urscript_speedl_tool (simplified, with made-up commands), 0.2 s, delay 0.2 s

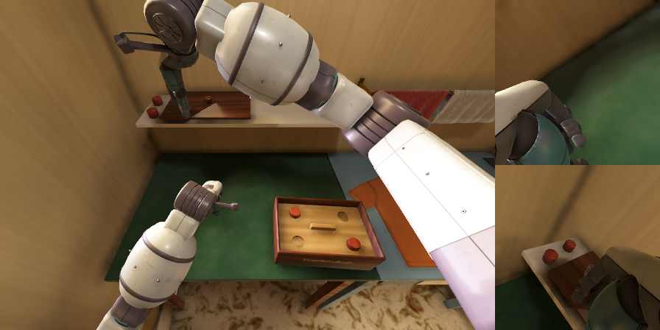R -186 267 498, 0 100 1, -45 -1 89, 50, tips 21 22 153, 30 93 155, 6 93 155. L -117 633 392, -1 100 1, 5 1 -100, 17, tips 21 -39 153, 30 -76 154, 6 -77 154. Base. Head 0 46. Camera 682, 0 72 70, 100 0 0

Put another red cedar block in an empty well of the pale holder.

right: speedl(in_tool([0.118, 0.168, 0.036, -0.02, 0.01, 0.22]), a=5)
right: rq_move(146)
right: set_thumb([0.000, 0.000, 0.000])
right: set_index([0.000, 0.000, 0.000])
right: set_middle([0.000, 0.000, 0.000])
left: speedl(in_tool([0.000, 0.000, 0.000, 0.00, 0.00, 0.00]), a=5)
left: rq_move(218)
left: set_thumb([0.000, 0.000, 0.000])
left: set_index([0.000, 0.000, 0.000])
left: set_middle([0.000, 0.000, 0.000])
set_base([0.000, 0.000, 0.00])
set_head([0.00, 0.00])
